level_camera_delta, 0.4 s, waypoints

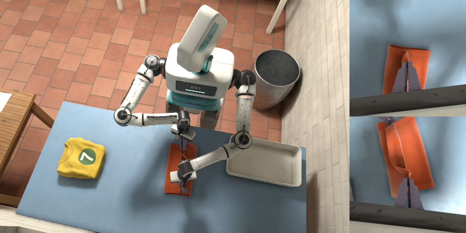R 59 1435 442, 2 95 -30, -85 18 50, 4. L 41 1451 239, -8 99 -10, -98 -9 -15, 4. Base. Camera 1536, 1 91 41, 100 -1 0

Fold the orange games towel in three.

R472527506509523497496 L478522504499475504502 B500500500
